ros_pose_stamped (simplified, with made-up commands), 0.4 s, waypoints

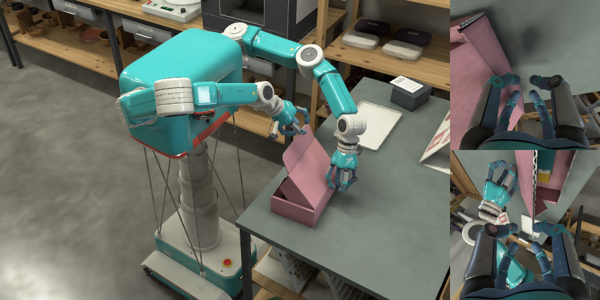R 456 28 273, 36 54 -76, -81 59 4, 36, tips 0 -25 123, 25 0 123, 0 25 123, -25 0 123. L 608 38 82, 7 -34 -94, 80 58 -15, 25, tips 0 19 123, 19 0 123, 0 -20 123, -19 0 123. Base. Camera 1020 -1045 1206, -48 59 -65, 80 59 -6
right_pose: {position: {x: 0.4563, y: 0.0277, z: 0.2731}, orientation: {x: -0.418, y: 0.840, z: 0.171, w: 0.301}}
right_gripper: {position: 0.0362}
right_thumb: {thumb_x: 0.0000, thumb_y: -0.0249, thumb_z: 0.1234}
right_index: {index_x: 0.0248, index_y: 0.0000, index_z: 0.1233}
right_middle: {middle_x: 0.0000, middle_y: 0.0247, middle_z: 0.1235}
right_ring: {ring_x: -0.0248, ring_y: 0.0000, ring_z: 0.1230}
left_pose: {position: {x: 0.6082, y: 0.0381, z: 0.0819}, orientation: {x: 0.436, y: 0.883, z: -0.138, w: 0.108}}
left_gripper: {position: 0.0254}
left_thumb: {thumb_x: 0.0000, thumb_y: 0.0193, thumb_z: 0.1229}
left_index: {index_x: 0.0191, index_y: 0.0000, index_z: 0.1232}
left_middle: {middle_x: 0.0000, middle_y: -0.0196, middle_z: 0.1229}
left_ring: {ring_x: -0.0189, ring_y: 0.0000, ring_z: 0.1228}
base: {forward: 0.0000, left: 0.0000, turn_left: 0.000}

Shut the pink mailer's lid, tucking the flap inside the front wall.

right_pose: {position: {x: 0.4539, y: 0.0276, z: 0.2462}, orientation: {x: -0.424, y: 0.830, z: 0.162, w: 0.324}}
right_gripper: {position: 0.0344}
right_thumb: {thumb_x: 0.0000, thumb_y: -0.0240, thumb_z: 0.1234}
right_index: {index_x: 0.0239, index_y: 0.0000, index_z: 0.1233}
right_middle: {middle_x: 0.0000, middle_y: 0.0238, middle_z: 0.1235}
right_ring: {ring_x: -0.0239, ring_y: 0.0000, ring_z: 0.1230}
left_pose: {position: {x: 0.5990, y: 0.0387, z: 0.0724}, orientation: {x: 0.434, y: 0.884, z: -0.142, w: 0.095}}
left_gripper: {position: 0.0122}
left_thumb: {thumb_x: 0.0000, thumb_y: 0.0123, thumb_z: 0.1229}
left_index: {index_x: 0.0106, index_y: 0.0000, index_z: 0.1232}
left_middle: {middle_x: 0.0000, middle_y: -0.0129, middle_z: 0.1230}
left_ring: {ring_x: -0.0121, ring_y: 0.0000, ring_z: 0.1229}
base: {forward: -0.0001, left: 0.0000, turn_left: 0.000}
